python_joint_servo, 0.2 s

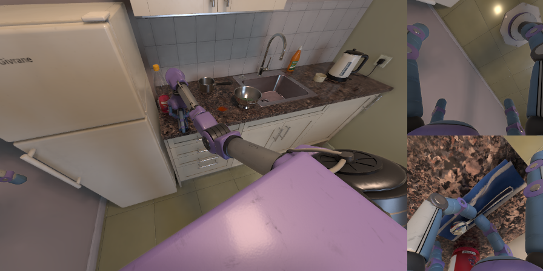R joints 53 0 53 51 -136 -20, 747 -253 23, -1 1 -100, 32 95 0, 1, tips 0 -10 162, 123 0 175, 0 11 162, -130 0 171. L joints -1 137 118 -70 81 -93, 444 406 289, 0 0 -100, 0 -100 0, 195, tips 0 110 179, 110 0 179, 0 -110 179, -110 0 179. Camera 88 -39 617, 57 -33 -75, -50 -87 0
right.servo_j([0.927, -0.005, 0.929, 0.894, -2.372, -0.347])
right.gripper.move(0.001)
right.move_thumb(0.000, -0.010, 0.162)
right.move_index(0.123, 0.000, 0.175)
right.move_middle(0.000, 0.011, 0.162)
right.move_ring(-0.130, 0.000, 0.171)
left.servo_j([-0.025, 2.395, 2.055, -1.223, 1.418, -1.629])
left.gripper.move(0.195)
left.move_thumb(0.000, 0.110, 0.179)
left.move_index(0.110, 0.000, 0.179)
left.move_middle(0.000, -0.110, 0.179)
left.move_ring(-0.110, 0.000, 0.179)

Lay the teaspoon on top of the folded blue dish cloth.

right.servo_j([0.920, -0.006, 0.923, 0.874, -2.345, -0.366])
right.gripper.move(0.000)
right.move_thumb(0.000, -0.006, 0.159)
right.move_index(0.129, 0.000, 0.170)
right.move_middle(0.000, 0.004, 0.157)
